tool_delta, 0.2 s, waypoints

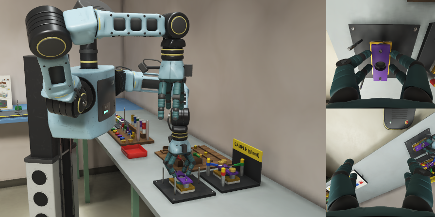R 24 185 892, 0 100 0, 16 0 99, 112, tips 19 -66 131, 19 66 131, -19 66 131, -19 -66 131. L 65 502 1227, 0 100 -1, 92 0 39, 39, tips 19 28 130, 19 -27 131, -19 -27 131, -19 28 131. Base. Camera 566, 0 20 98, 100 -1 0

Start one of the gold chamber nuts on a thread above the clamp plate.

R500500500500500500500 L520524477500499500501t500500500i500499500m500499500r500500500 B500500500
